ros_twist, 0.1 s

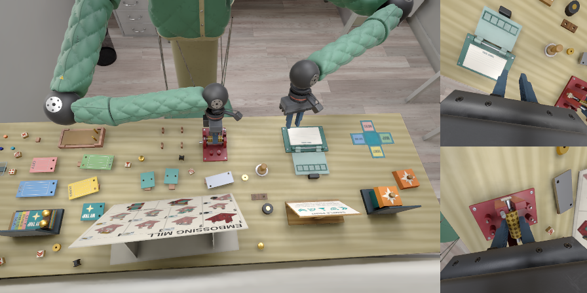R 588 89 860, 27 0 -96, 96 0 27, 24. L 584 380 951, 30 8 -95, 21 -98 -1, 25. Base. Camera 1026 57 1722, -42 5 -91, 5 100 4

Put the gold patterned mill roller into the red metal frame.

right_twist: {linear: {x: 0.000, y: 0.000, z: 0.000}, angular: {x: 0.00, y: 0.00, z: 0.00}}
right_gripper: {position: 0.013}
left_twist: {linear: {x: 0.000, y: 0.000, z: 0.000}, angular: {x: 0.00, y: 0.00, z: 0.00}}
left_gripper: {position: 0.025}
cmd_vel: {linear: {x: 0.000, y: 0.000}, angular: {z: 0.00}}
